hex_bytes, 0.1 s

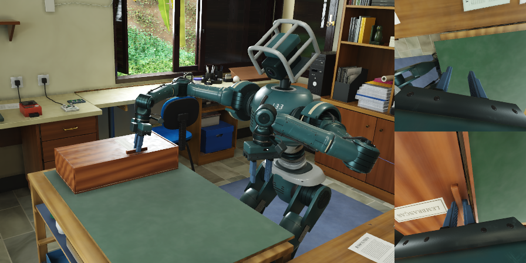R -239 626 1591, -16 98 -11, 57 0 -82, 14. L 217 537 1139, 0 100 0, -96 0 -27, 38. Base. Camera 764, 1 32 95, 100 -3 0

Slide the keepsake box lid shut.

800819800800800800ED4800800800800800800A69800800800
